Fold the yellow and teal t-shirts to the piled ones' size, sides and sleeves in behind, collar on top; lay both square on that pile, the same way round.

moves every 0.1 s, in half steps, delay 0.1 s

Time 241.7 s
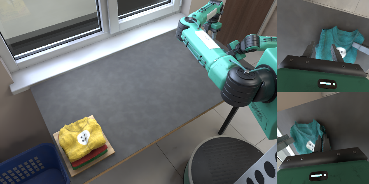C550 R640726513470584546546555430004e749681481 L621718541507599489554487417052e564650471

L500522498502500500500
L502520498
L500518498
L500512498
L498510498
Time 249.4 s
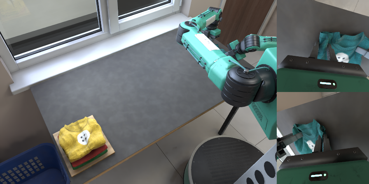C550 R640726513470584546546555430004e749681481 L623728538509599486554483417025e565655471

L503504492494500497500
L501502494493500495496
L503502494493500495500
L501504494493500495497
L503504494491500495500
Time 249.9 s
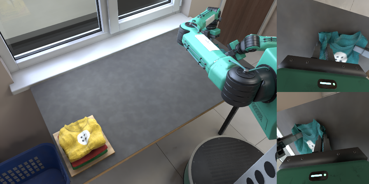C550 R640726513470584546546555430004e749681481 L624727537512597481553478418017e566656471

L503504494491500495497
L503504492491500495500
L503504494491500493494
L503504492487500492494
L503504492482500488500
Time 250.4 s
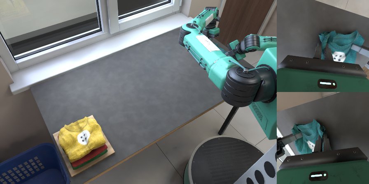C550 R640726513470584546546555430004e749681481 L624727537517595474552469420009e568658471

L503504494487500492500
L503506494
hold
hold
hold
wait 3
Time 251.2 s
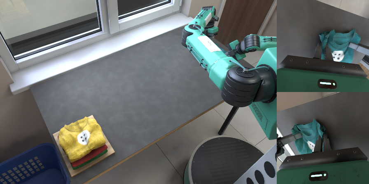C550 R640726513470584546546555430004e749681481 L624727537521592467551461423009e572660472

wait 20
R498496500
R498486500e499488506
R498480500
R500476500
R500474500
R500476500
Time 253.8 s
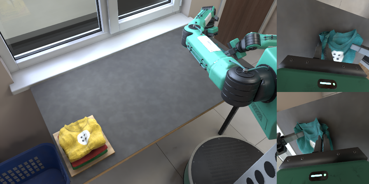C550 R640723513470584546546555430004e749679483 L624727537521592467550461423009e572660472

R500476500
R498478500
R500486500
R500494498
hold
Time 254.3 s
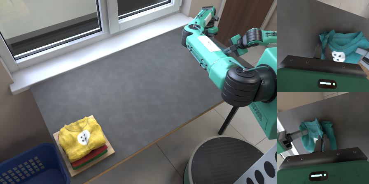C550 R639717514470584546546555430004e748677484 L624727537521592467551461423009e572660472

hold
hold
R500504498496500497500
R502510498491500495500
R502512498489500493500
R502512498489500493500
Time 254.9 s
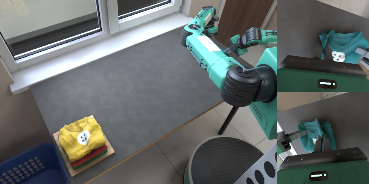C550 R640718514472586543547552428004e748677484 L624727537521592467551461423009e572660472

R499512496489500493500e487494508
R501512496489500493540e487492508
R501506496487500492540
R501500496485500490535
R501498496485500490500
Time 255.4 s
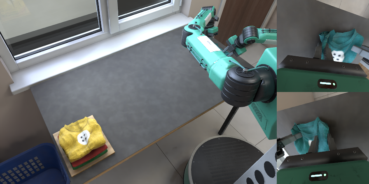C550 R640722513478592534550540423038e744675486 L624727537521592467551461423009e572660472

R501498496485500490500
R503498496485500490500
R503496496485500490500
R501496496485498490500
R501498496485500490500
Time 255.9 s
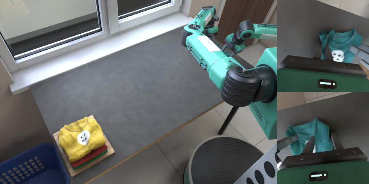C550 R641721512487597520553524418051e739673488 L624727537521592467551461423009e572660472

R502504498489500493500
R500510498494500497500
R500512498496500497500
R500512500
R500512500
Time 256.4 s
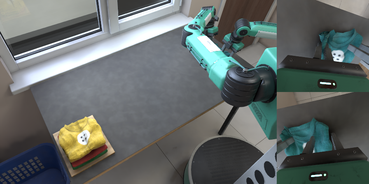C550 R641723512493599511554513417051e736673489 L624727537521592467551461423009e571660472

R500510500
R500510498500500500500
R500510498
R500510498
R500510500
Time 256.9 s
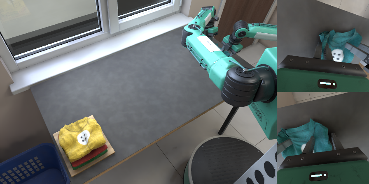C550 R641726512494599510554512417051e735675488 L624727537521592467551461423009e571660472

Re498496502
R502504498
hold
hold
hold
R500506500498500498497
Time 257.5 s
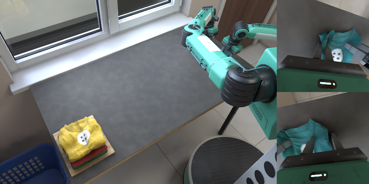C550 R641727512493599511554513417051e735674488 L624727537521592467551461423009e572660472

R500506500496500497493
R498506502
R498506502498500498494
R498506502500500500500
R498506502502500500492
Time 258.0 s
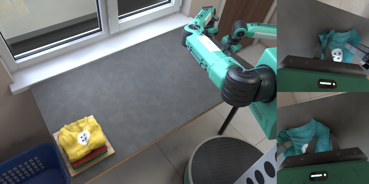C550 R640727513494599510554511417039e734674489 L624727537521592467551461423009e572660472

R498506502502500502500
R498508502502500502496
R498506502502500502500
R498506502502500500495
R498506502502500502500
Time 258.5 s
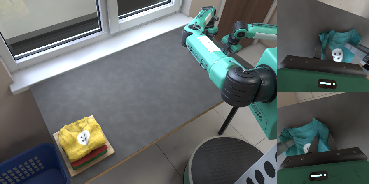C550 R639727514491599513554516417024e735674488 L624727537521592467551461423009e572660472

R498506502504500501495
R498508502504500501500
R498508502504500503496
R498506502506500503500
R498506502506500503495
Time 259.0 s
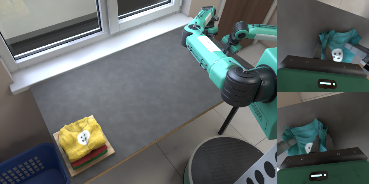C550 R638727515488598517554521418017e736675488 L624727537521592467551461423009e572660472

R499506504507500505500
R500508502507500505497
R498508502508500503500
R498506502508502503494
R498506502511502507494
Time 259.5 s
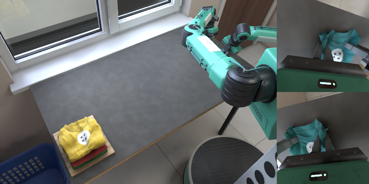C550 R638726516484596524553529420008e738675487 L624727537521592467551461423009e572660472

R498506502515500510500
hold
R498506502504500503500
hold
hold
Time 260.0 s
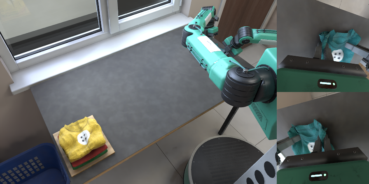C550 R638726516479592532551538423007e741677486 L624727537521592467551461423009e572660472

hold
R502496500504500499500 L503496494497500496500
R502484498506500499500 L503484494495500493500
R502476498508500499500 L499474496497500492500e501490504
R501472496508500499500 L500470498497500494500
R501470496508500501500e503482506 L500470498497500494500
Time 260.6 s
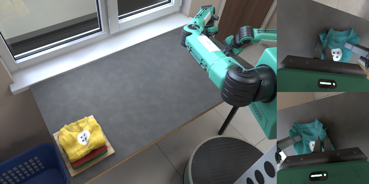C550 R638724516479591535551541424006e742676486 L624725536525590465549457424009e571659472

R501470496508500501500 L500470498497500492500
R503472496508500501500 L498470498497500492500
R501472496508500499500 L500472498497500492500
R501472496508500499500 L502472498497500494500
R501472496508500501500 L500472498497500494500
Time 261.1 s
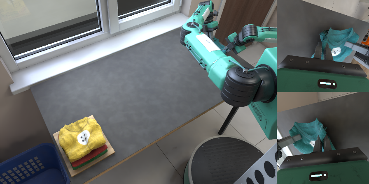C550 R639717515479589541551546427006e743673487 L624717536530588463546453425009e569657472

R501472494508500501500 L500472498497500492500
R501474496508500501500 L500474498
R499484496 L497484496499500496500
L499492496
R500498498 L500498498
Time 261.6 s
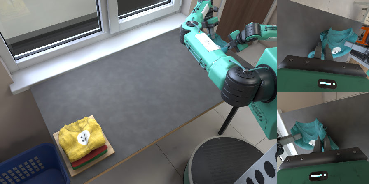C550 R639710515478585547550551431006e743671488 L624711536534586461544449426009e568655472

hold
hold
hold
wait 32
R497482494500496502500 L495482493498498502500
R495468491500494502500 L490468487496496503500
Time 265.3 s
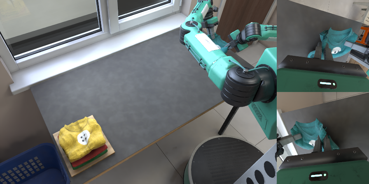C550 R639710515478586547550551430006e743671488 L624711536535585461544449426009e568655472

R494460489501494504500e507478505 L490460485496494503500e483478496
R494460489499494504500 L490460485496494503500
R497460490499494504500 L490460485496494503500
R497462490499494504500 L490460485496494501500
R494462489499494504500 L490460485496494501500
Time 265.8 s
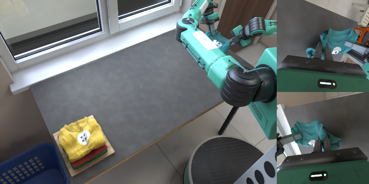C550 R638701512473585545553552433006e745666488 L622702533535585460548448430009e562650470

R494462489499492504500 L488462487496494503500
R495462491501492504500 L490462487496494503500
R495462491501494504500 L490460485496494503500
R494460489499494504500 L490460485496494501500
R494462487499492504500e504480503 L490464485496494501500e487482494
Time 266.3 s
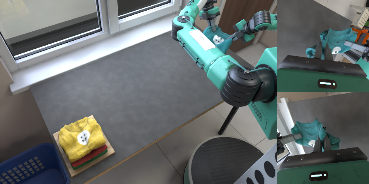C550 R636691510467584543555554436006e745663489 L619692530535584460553446435009e557646469

R492474487500490502500 L483474480498490500500
R488484485500486500500 L477482475498484500500
R484488484500482500500 L472488473498482500500
R484488486500482502500 L474490473500482500500
R486490486500482502500 L476490473500482500500
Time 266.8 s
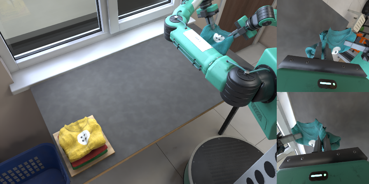C550 R634685507461584538561554442006e745659490 L614686525539584462561445442009e546644464

R488490485500482500500 L476488473500482500500
R486490486500482500500 L476488473500482498500
R486490486500482500500 L474488473500482498500
R486490486500482500500 L474490473498482500500
R486488486500482500500 L476488473498484500500e464494472
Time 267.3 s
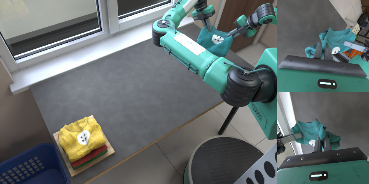C550 R630683503455584531569555453006e745659490 L608683518546584469569445453009e533644455

R486488486500482502500 L478488473500484500500e462490469
R486488486502482502500 L476488473500482500500e464496468
R486490488502482500500 L476490473500482500500e463500466
R484488488500482500500 L478488473500482498500
R484490486500482500500 L478490471500482498500
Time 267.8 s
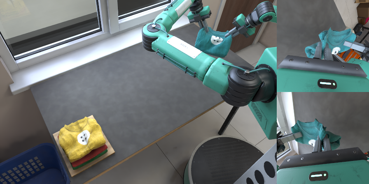C550 R626680500450583523576555465006e743658491 L601681511550584477576445465009e522643446

R484486486500482500500 L478486473500482500500
R484490486500482500500 L478488473500484500500
R484490488500482502500e492492503 L480488472498484500500
R484490488500482502500e492492503 L480490470498482500500
R484488486500484500500e486498504 L480490470500482500500
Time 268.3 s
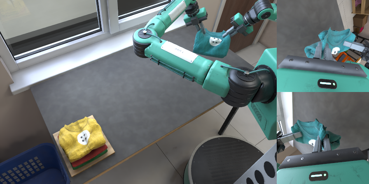C550 R621678497447583515580555478006e740657492 L595679504553583485580445478009e513642435

R484490486500484500500 L480490470500482500500
R484490488500482500500 L480488472500482500500
R484490488500482500500 L480488472500482500500
R482488488500482502500 L480488472500484500500
R482488488500482502500 L482488472500484498500
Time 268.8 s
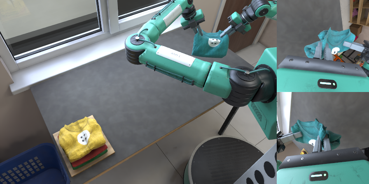C550 R616676494445583506583555491006e735656493 L589676497555583495583445492008e505641423

R484488486500482500500 L482488472500482498500
R484488486500482500500 L482488470500482500500
R484490488500484502500 L484488472500484500500
R491492493500490502500 L492492483500490500500
hold
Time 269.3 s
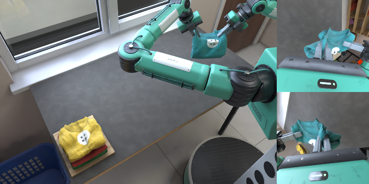C550 R611673491444583497583556505006e730656494 L584674489556583504583444505008e500640412

R502498500
hold
hold
hold
R504498497
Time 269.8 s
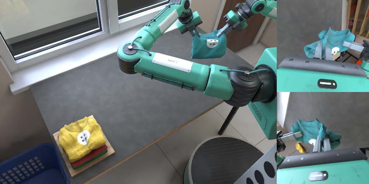C550 R610673491444583496583556506006e730656494 L584673489556583504583444506008e499640411

L504498499
R504498497
hold
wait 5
B499504502
B497511506
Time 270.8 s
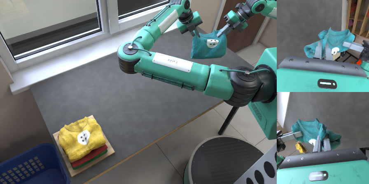C550 R611673491444583496583556506006e730656494 L584673489556583504583444506008e499640411

B495520511
R495498495502500498500 B493527516
B490535520
B488541524
B486548527
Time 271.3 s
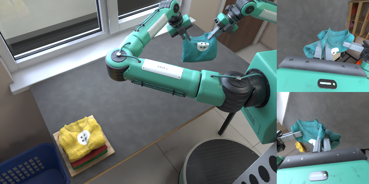C550 R594673483445583493582556510006e713656492 L568673480555583507582444510008e487640398

B485553530
B483558533
B482561536
B481565538
B480567539
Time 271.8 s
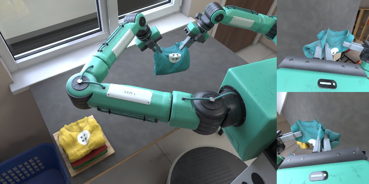C550 R554673461446583487581555519006e671656484 L528673455554583513581444520008e457640364

B480569539
B480569540
B480568539
B480566538
B481564537
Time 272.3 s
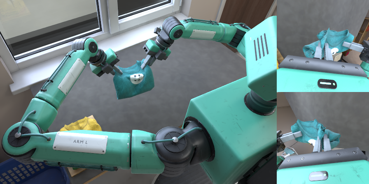C550 R508673427449583479577555531006e620656467 L483674417552583521577444531008e426640317

B482560535
B483556533
B485551530
B487545526
R504498501 B489539522
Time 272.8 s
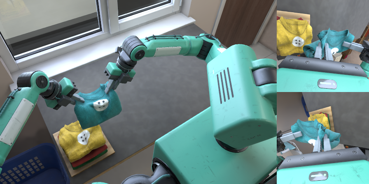C550 R472673392452583473573555541006e579656446 L449673379549583528572444541008e406640273

B491532518
B494524514
B496516510
B498508505
hold
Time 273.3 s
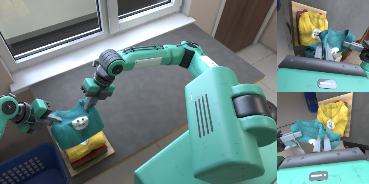C550 R456673374453583470570555545006e560656434 L434673359547583531569444545008e397640251

hold
hold
hold
hold
hold
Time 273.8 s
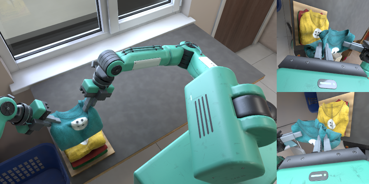C550 R456673373453583470570555545006e559656433 L434673359547583531569444545008e397640250

hold
hold
hold
hold
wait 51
R507508495500500502500 L507508495502500502500
